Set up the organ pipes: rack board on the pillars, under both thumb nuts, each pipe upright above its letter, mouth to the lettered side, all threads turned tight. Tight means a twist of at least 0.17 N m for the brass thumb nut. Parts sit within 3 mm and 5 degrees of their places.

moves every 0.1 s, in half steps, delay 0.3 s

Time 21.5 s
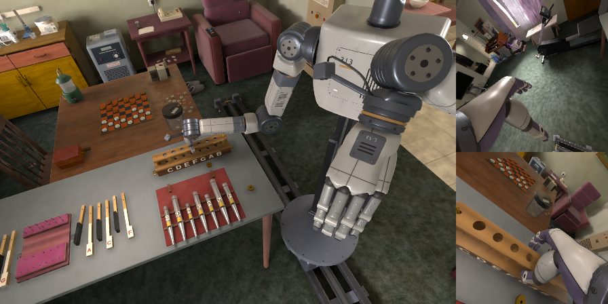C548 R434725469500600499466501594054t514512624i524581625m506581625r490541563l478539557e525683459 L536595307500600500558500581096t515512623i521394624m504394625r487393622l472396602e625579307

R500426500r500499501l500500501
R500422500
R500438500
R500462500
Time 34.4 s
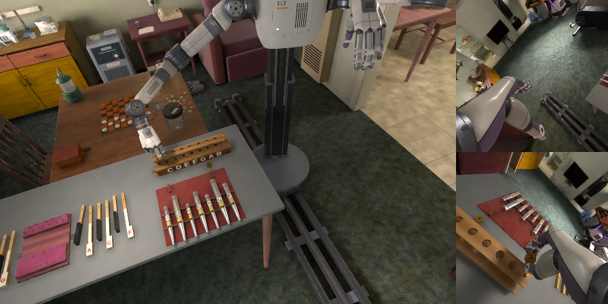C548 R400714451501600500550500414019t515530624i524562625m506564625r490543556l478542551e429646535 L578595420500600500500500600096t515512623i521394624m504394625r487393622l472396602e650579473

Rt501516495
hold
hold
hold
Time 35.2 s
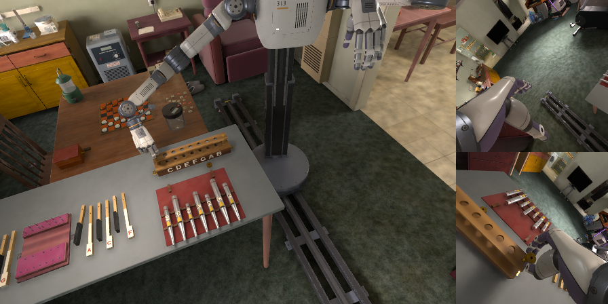C548 R393716454501600500554500416019t515530624i524562625m507565625r490543556l478542551e429645529 L578595420500600500500500600096t515512623i521394624m504394625r487393622l472396602e650579473

R505518504
R505522504
R502518501
R500514500
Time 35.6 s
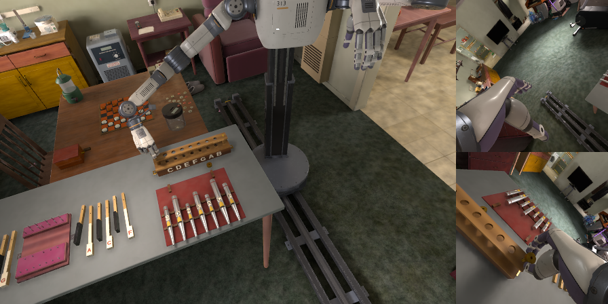C548 R393716454500600500554500416019t515530624i524562625m507565625r490543556l478542551e429645529 L578595420500600500500500600096t515512623i521394624m504394625r487393622l472396602e650579473

R500512500
R500508500
hold
hold
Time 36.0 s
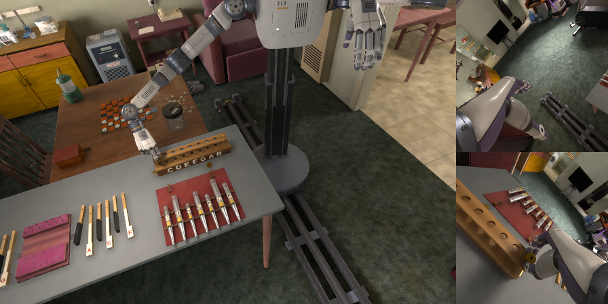C548 R394720454500600500555500416019t515530624i524562625m507565625r490543556l478542551e430647528 L578595420500600500500500600096t515512623i521394624m504394625r487393622l472396602e650579473

R500502500
hold
R500502500500512500500
R500502500500534500500t501517495i498493498m499491496
R500504500500558500500t501516495
R500504500499574502500t501518494
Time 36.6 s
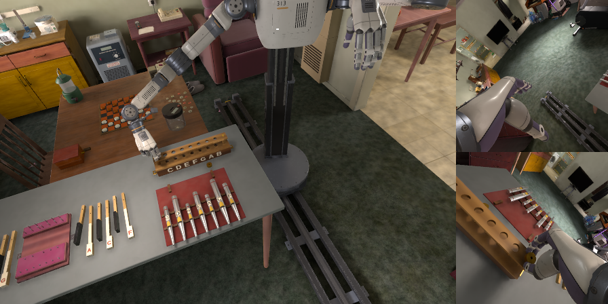C548 R394721454500600500555500416019t515529624i524562625m507564625r490543556l478542551e431647527 L578595420500600500500500600096t515512623i521394624m504394625r487393622l472396602e650579473

R500504500499582502500t502521493i499491497m500490496
R500504500500582500500t502524491i499489496m500488495e505512562
R501504498498582499500t502524491i498488496m500487495e525534545
R500504500498582499500e538548528
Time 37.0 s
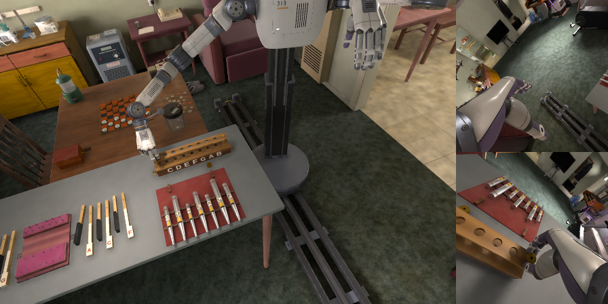C548 R394721454500600501524501403018t515530624i523562625m506564625r490543556l478542551e430649540 L578595420500600500500500600096t515512623i521394624m504394625r487393622l472396602e650579473

R500504500500586500500t502525491
R498504499500594500500
R498504499499602502500t502523492i498489497
R497504501499612502500t502522493i499490497m499488495
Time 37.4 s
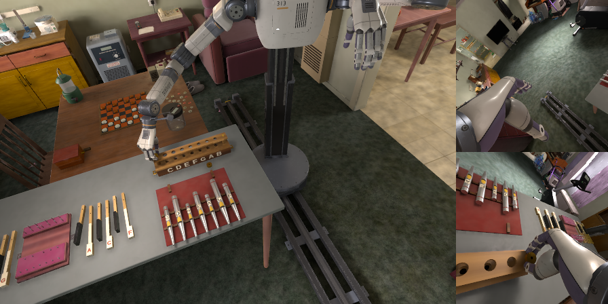C548 R394721454500600500469500405018t514530624i524562625m506565625r490543556l478542551e433653550 L578595420500600500500500600096t515512623i521394624m504394625r487393622l472396602e650579473

R496504500502620501500t502521493
R496504500502624501500t502519494i499491497m499489496
R497504501502624501500t501518494i498492497m500490496
R497504503502624501500t501518495i498493498
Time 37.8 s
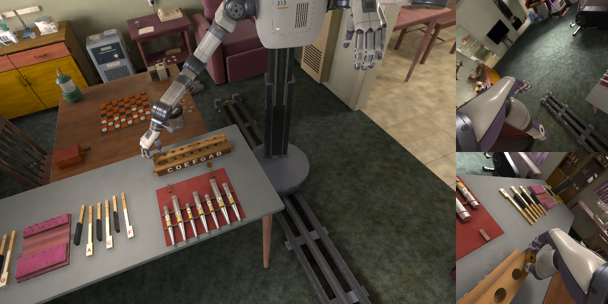C548 R394721453500600499422499437018t514530624i523562625m506565625r490543556l478542551e446666544 L578595420500600500500500600096t515512623i521394624m504394625r487393622l472396602e650579473

R499504504502616501500t501512497i499495499m500494498e523466373
R499502502502594501500t500503500i500499500m500499500
R501502503503560499500t500499500i501501500m499502500
R501502503503508499500t500497500i500504500m500504500
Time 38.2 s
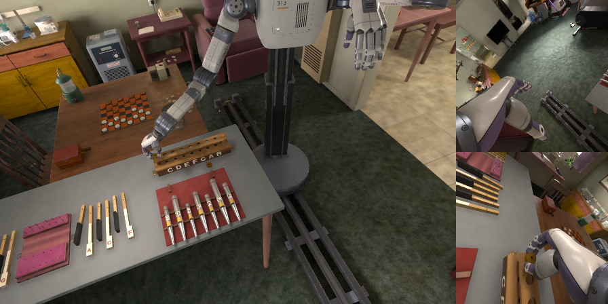C548 R394721453500600499403500526018t515530624i524561625m506564624r490543556l478542551e458670521 L578595420500600500500500600096t515512623i521394624m504394625r487393622l472396602e650579473

R501502503500460500500t500494500i500508500m500506500r500499501l500500501
R502502505500418500500t500492499i500511499m500508500r500498504l501498503
R500498504500392500500i500507500m500504500r500499503l501497504
R501496503500380500500t500497500r500498506l500499503
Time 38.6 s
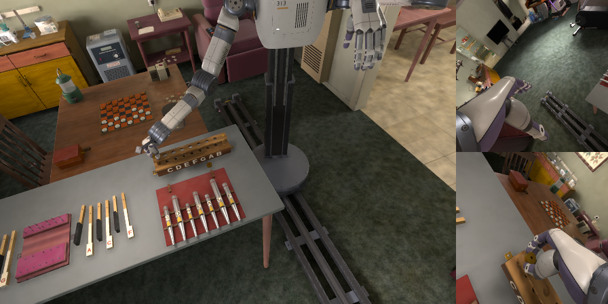C548 R393721453500600500422500563022t515528625i525563625m506566625r490543556l478542551e459664507 L578595420500600500500500600096t515512623i521394624m504394625r487393622l472396602e650579473

R499496502500378500500r500500504l500499502e447496627
R500498500500378500500t500501500r500499503l500500502
R500498500500380500500i499500500r500500502
R500496500498390499500r500500502l501500502
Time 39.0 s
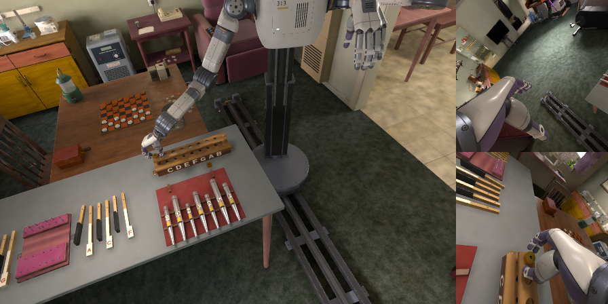C548 R394721454500600500400500502037t515520624i524573625m506573625r490541560l478540554e456671528 L578595420500600500500500600096t515512623i521394624m504394625r487393622l472396602e650579473

R500496500498398499500r500500502
R498498499499408497500r500500502l501500502
R496498500499414497500
R494498500498420499500r500500501l500500502
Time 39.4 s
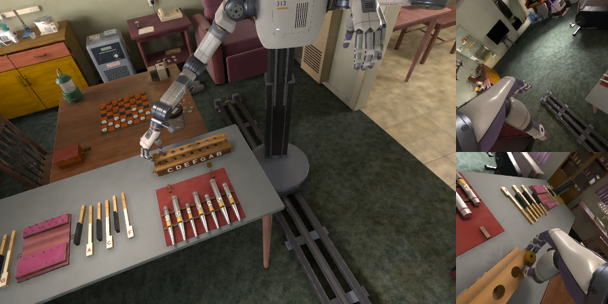C548 R394721454499600501430501429036t515521624i524573625m506572625r490541563l478540557e443664548 L578595420500600500500500600096t515512623i521394624m504394625r487393622l472396602e650579473

R494496500498422499500
R494496498498420499500
R497498497498418499500t500501500i500498500m500499500
R499500497498422499500t500508500i500492500m500493500
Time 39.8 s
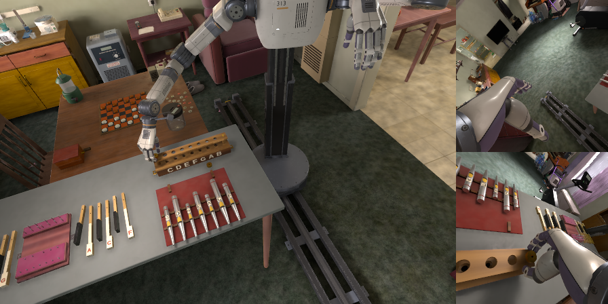C548 R394721455499600501483501402036t515521624i523573625m506572625r490541565l479539559e431651549 L578595420500600500500500600096t515512623i521394624m504394625r487393622l472396602e650579473

R501500498500432500500t501513498i500494499m500495499r500500499l501500499
R500498500500470500500t500503500i500495500m500496500r500499501l501500500
R500498500502518501500t500502501i500496500m500496501
R499500502502558501500t500496501m500497501
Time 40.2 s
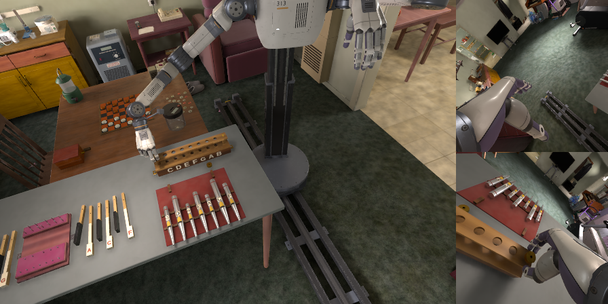C548 R394721454500600500536500407033t515523624i523570625m506571625r490541566l478539559e431650536 L578595420500600500500500600096t515512623i521394624m504394625r487393622l472396602e650579473

R499500504500576500500i500501500m500496500e491502587
R501500503497584501500t501514496i499493498m500494497r500501498l500500499e496502580
R502500501497584501500t503532488i498484494m500486493r500500497l500500497e513520564
R502500501498582499500t505543479i497477491m499479489r500500497e532542543
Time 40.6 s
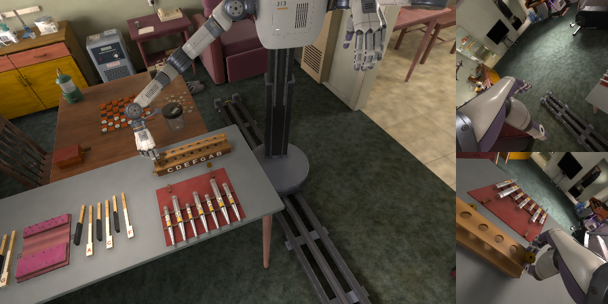C548 R394721454500600501534501406023t515527625i524565626m506565626r490540566l479539559e431649536 L578595420500600500500500600096t515512623i521394624m504394625r487393622l472396602e650579473

R502500501500582500500t506539480i497478491r500500497
R503498499499588502500t507539480i496477491m499479490r500500497l501501498e552558506
R501498498499596502500t507537481r500500497l501501498
R501498498499604502500t506535483i496478492m500481491r500500497l501501498
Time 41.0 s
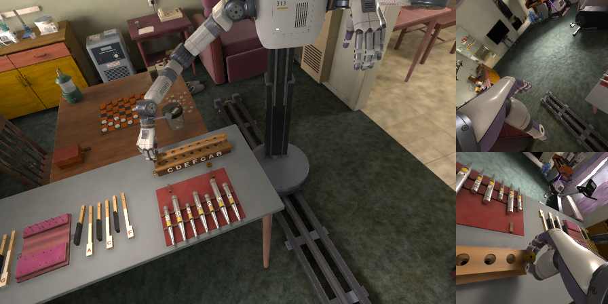C548 R394721454500600500478500402018t514531623i524564625m506564625r490540564l479539557e433653549 L577595420500600500500500600096t515512623i521394624m504394625r487393622l472396602e650579473

R501498498499614502500t505531486i497481493m500484492r500500497l500500498
R501500498501620503500t503527488i498483494m500486494l500500498
R501500498502622501500t503524491i498485495m501488495r500501497l500500498
R501498498502622501500t502522492m500490496l500501498e549502373
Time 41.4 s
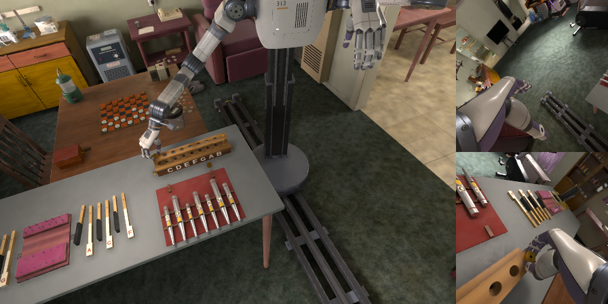C548 R394721454501600500424500435018t515532623i524565625m505563625r490540561l479540555e445665546 L577595420500600500500500600096t515512623i521394624m504394625r487393622l472396602e650579473

R499500497502624501500t502520493i497487496m500491496
R501498498502610501500t501510497i499493498m499495498
R501498498502588501500t500501500i500501500m499500500r500499501l500499501
R500498500502544501500t500499500i501503500m500502500
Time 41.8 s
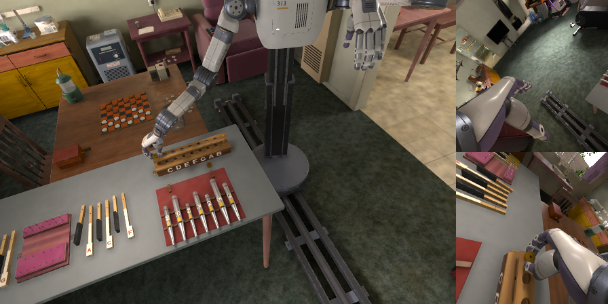C548 R394721454500600499401500511019t516531624i524565625m507564625r490541557l479541552e458672526 L578595420500600500500500600096t515512623i521394624m504394625r487393622l472396602e650579473

R502498501502492501500t500497500i500504500m500504500
R501500503500442500500t501492500i500508500m501508500r500500502l500500502
R501500503500406500500t500492500i499506500m500508500r500500503l500500503
R499500504500386500500t500494500i499503500m500504500r500499504l500500503e472532629
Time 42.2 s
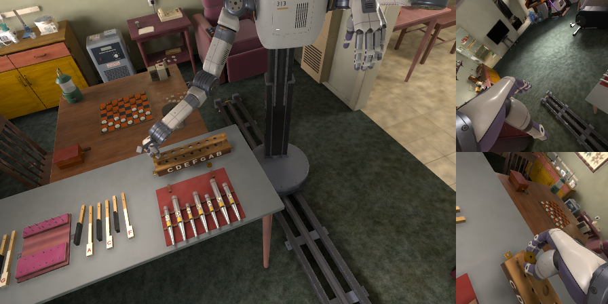C548 R394721453500600500423500564021t515529624i524566625m506565625r490540557l478541552e460665506 L578595420500600500500500600096t515512623i521394624m504394625r487393622l472396602e650579473

R499500502500380500500t500498500r500501505l500500503
R499500502500378500500
R500500500500378500500r500501503
R500498500500384500500r500500502l501499503
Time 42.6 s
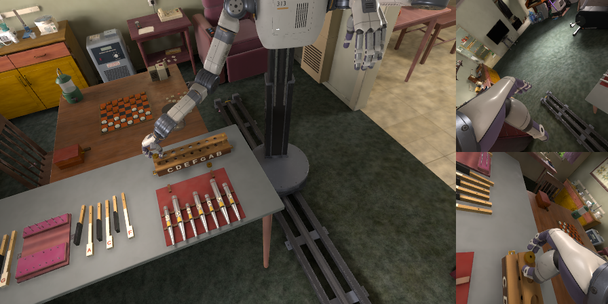C548 R394721454500600500401500517037t515521624i524573625m506573625r490540561l478540555e459672524 L578595420500600500500500600096t515512623i521394624m504394625r487393622l472396602e650579473

R500498500498392499500
R499500502499400497500
R497500501499408497500
R496498500498414499500
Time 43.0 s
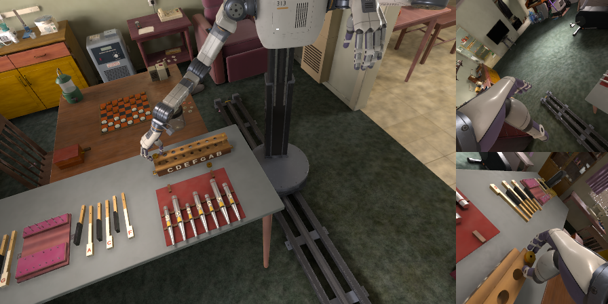C548 R394721454499600501421500439037t515521624i524572625m506572625r490540565l478540557e447667545 L578595420500600500500500600096t515512623i521394624m504394625r487393622l472396602e650579473

R496498500498420499500
R496498500498418499500
R496498499501416498500
R499498497500418500500t500506500i500493500m500493500
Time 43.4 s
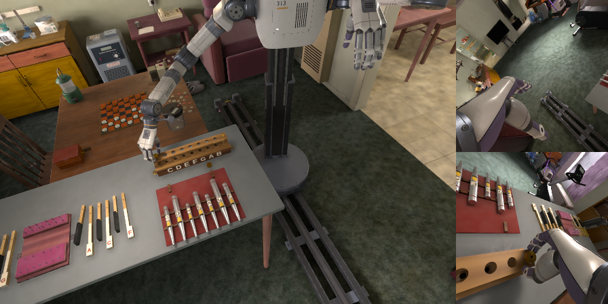C548 R394721454499600501474501404037t515521624i523572625m506572625r490540566l479539560e434654549 L578595420500600500500500600096t515512623i521394624m504394625r487393622l472396602e650579473

R499498497498426499500t500504500i500498500m500498500
R498500499498438499500t501519496i499491498m500491497r500500498l500500498
R500498500500462500500t500503500i500495500m500495500r499500500l500499500
Rt499501501i500496501m500496501r500500501l500500501
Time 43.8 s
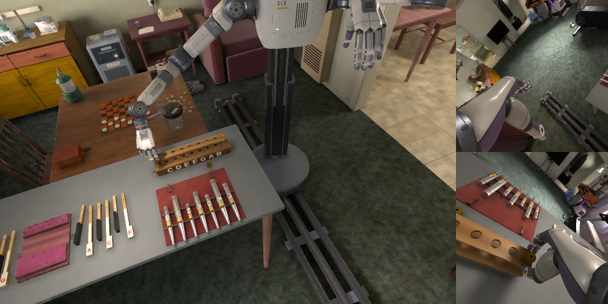C548 R394721454500600501522501403036t515521624i523572625m506572625r490540566l479539560e431650538 L578595420500600500500500600096t515512623i521394624m504394625r487393622l472396602e650579473

Rt500507498i500497499m500498499r500500501l500500501
R499500502t502526490i499490496m500490495r500501498l500501498
Rt504536483i498485493m499485492r500500497l501500497
R498500499500514500500t504533485m499484493r500500497l501500497
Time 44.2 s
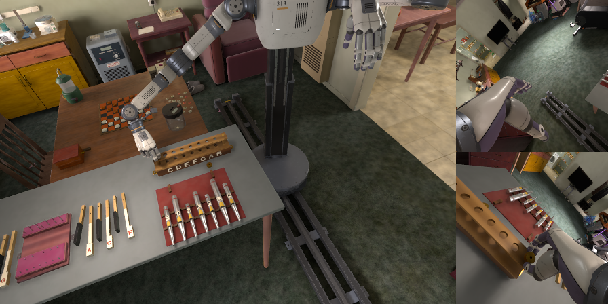C548 R394721454500600500555500416023t516528624i523565626m506566625r490540565l479539559e431648527 L578595420500600500500500600096t515512623i521394624m504394625r487393622l472396602e650579473

R500500500500538500500t504534484i497482494m499481492r500500497l501501497
R500500500500560500500t504536482i497481493m500480491r500500497l501500498
R500500500500576500500t504538480i497480493m500480491r500500497l500500498e494506590
R500500500500584500500t503537481r500500497l500500498e498504581
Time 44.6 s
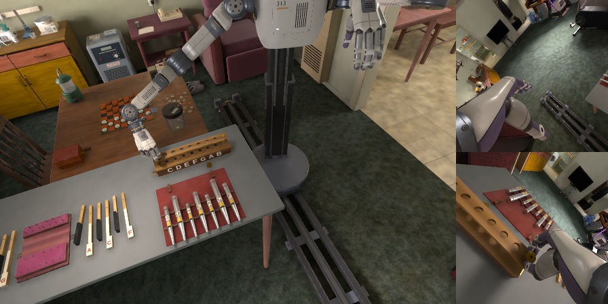C548 R394721454500600500552500415018t516532623i524564624m505566624r490540563l479539557e431648528 L577595420500600500500500600096t515512623i521394624m504394625r487393622l472396602e650579473

R503502499500584500500t503536482i498481493m499481492l500500498e515522564
R501502498498584499500t502534483i498482493m500482492r500501497l500501498e537546541
R500500500498584499500t502532485i498483494m500483493l500501498
R500502500500590500500t501530487i497485495m500484493e554558505
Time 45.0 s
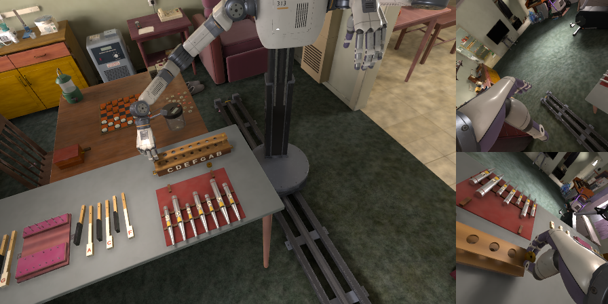C548 R394721454500600501514501401017t517532623i523564625m506565624r490540560l479540555e431650544 L578595420500600500500500600096t515512623i521394624m504394625r487393622l472396602e650579473

R500502500499596502500t501528488i497486495m499485493r499501499l500501499
R500500500499606502500t501526489i498487496m500486494l500501499
R498502499502614501500t501525490i498487496r499501499
R498502499503620499500r500501499
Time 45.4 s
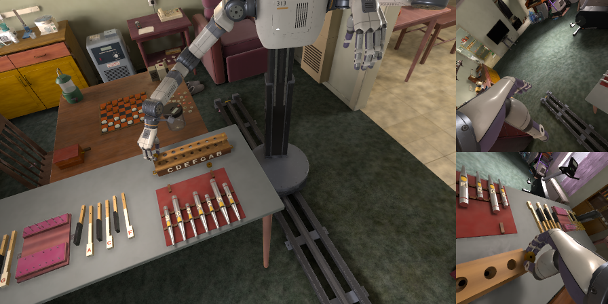C548 R394721454500600500452500413017t517532623i524564625m506565625r491541557l479541552e438659550 L578595420500600500500500600096t515512623i521394624m504394625r487393622l472396602e650579473

R498500499502624501500r500502499
R500502500502622501500t500525490m500487495
R499502502502620501500e531472370
R499500502502608501500t500514496i499494498m500493498r500499500
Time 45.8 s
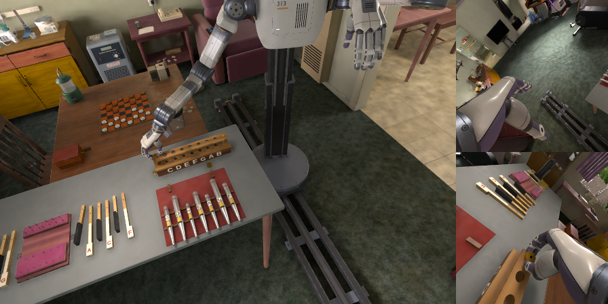C548 R394721454500600499408500460018t517532623i524564625m506565625r490542556l478542551e454672537 L578595420500600500500500600096t515512623i521394624m504394625r487393622l472396602e650579473

R499500502502586501500t501500500i500500501m499500500r500499500
Rt500498500i500502500m499502500
R501500503500492500500t500496500i500504500m500504500
R501502503500444500500t499492500i500507499m500507500r500499502l500499501
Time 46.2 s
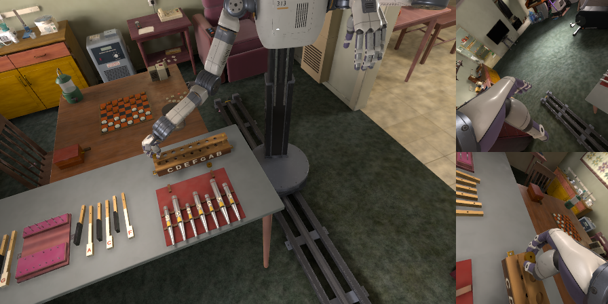C548 R394721453500600499409500541018t516531623i523564625m507565625r490543556l478542551e461668512 L578595420500600500500500600096t515512623i521394624m504394625r487393622l472396602e650579473

R501500503500406500500t498491500i500508500r500497503l501497503
R499500502500386500500t498494500i500504500m500503500r500499506l501498505e476538628
R499498502500378500500r500499504
R497498501500378500500r500500503l500500502
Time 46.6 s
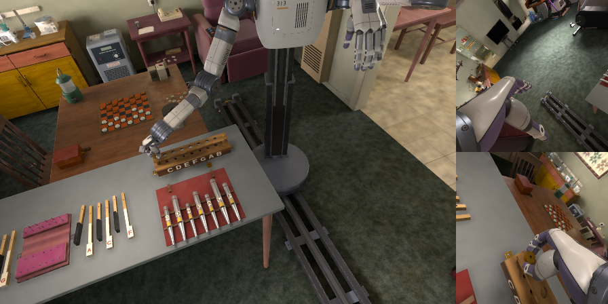C548 R394721454500600500415500552027t517527624i524568625m506569625r490542556l478542551e462668511 L578595420500600500500500600096t515512623i521394624m504394625r487393622l472396602e650579473

R498498499498376499500t500501501r500500502l500500502
R498498499498382499500t500501501r500500502e421450595
R500496500498388499500r500500502
R500496500498396499500r500500502l500500502
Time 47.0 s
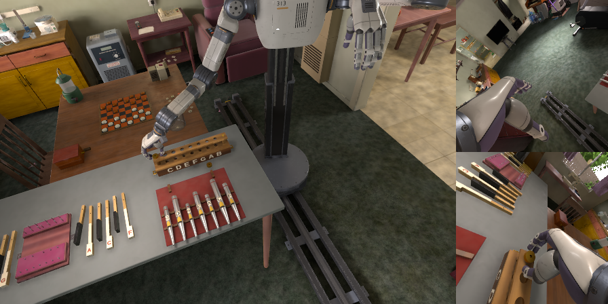C548 R394721454500600501403500475037t515521624i524572625m506573625r490540562l479539556e455672535 L578595420500600500500500600096t515512623i521394624m504394625r487393622l472396602e650579473

R498498499498404499500r500500502
R496498499498414499500r500500502
R496498499498416499500l501500501
R496496499499416497500
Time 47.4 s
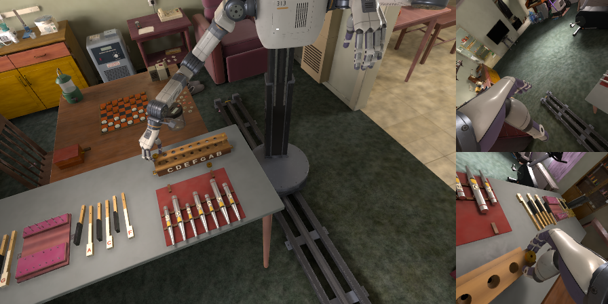C548 R395721454500600502448501415036t515522625i524572625m506573625r490540564l478539557e440661549 L578595420500600500500500600096t515512623i521394624m504394625r487393622l472396602e650579473

R496496499499414497500
R496496499498416499500t500506500i500490500m500490500
R499500497498426499500
R499500497498456499500i500495500m500495500
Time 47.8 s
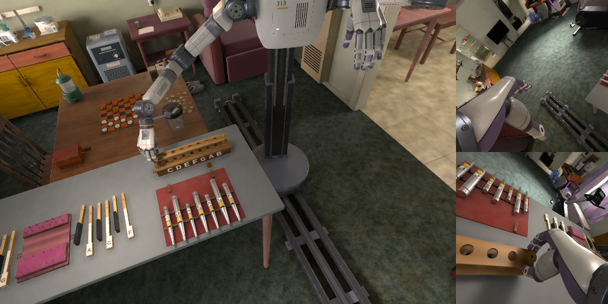C548 R394722455499600501504501400036t515522625i524572625m506573625r490540566l479539559e432652545 L578595420500600500500500600096t515512623i521394624m504394625r487393622l472396602e650579473

R500500500500502500500t500505500i500501500m500501500
R500500504501548503500t500507498i499496499m500497499
R500500504501576503500t502523492i498487496m499488495r500500498l500500498
R503500503500588500500t505537483i497479493m499480491r500500497e509522585
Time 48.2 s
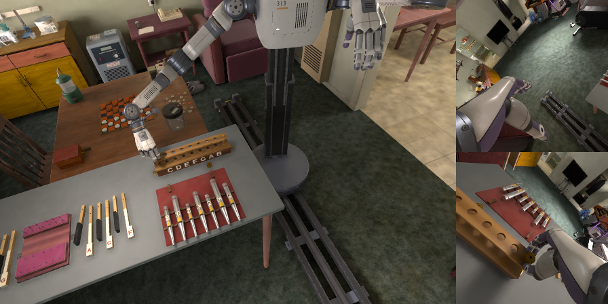C548 R394721454500600500549500413023t515527625i524565626m506565625r490540566l479539559e432649529 L578595420500600500500500600096t515512623i521394624m504394625r487393622l472396602e650579473

R504500500498592499500t506539480i497477491m499478489l501500497e532542565
R504498500498592499500t506537482i497476491m500479490r500500497e557566540
R503498499497592501500t506535483i497478492m500481491r500500497l501501498e569572517
R503498499499598502500t507532485i496480493m499482492l500500498
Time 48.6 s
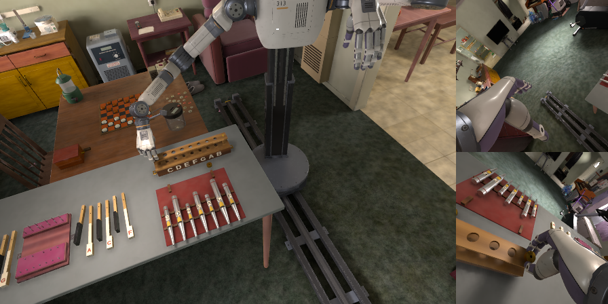C548 R394721454499600501509501400018t514532623i524566625m506564625r490540564l479539558e432652543 L577595421500600500500500600096t515512623i521394624m504394625r487393622l472396602e650579473

R504498500499604502500t507527489i496485495m497485494r500500497l500500498
R503498499499612502500t507519494i497489497m497489496l500500498
R501498498500616500500t506513496i498491497m499491497r500501497l500501498
R501498498502622501500t504510497i498492497m499493497l500501498
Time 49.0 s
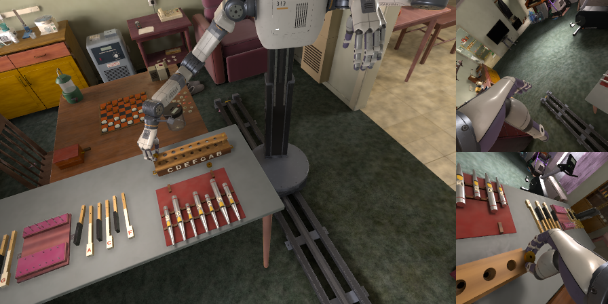C548 R394721454500600500448500414017t512532624i525563625m508564625r490540561l479540555e444665548 L577595420500600500500500600096t515512623i521394624m504394625r487393622l472396602e650579473

R501500498502622501500t502508498i498493498m500495498r500501498l500501498
R501498496501624503500t501510498i499492498r499501498
R501498496501620503500t501512496m500495498r499501499
R501498496502604501500t500506498i500497499m500498499r500500501
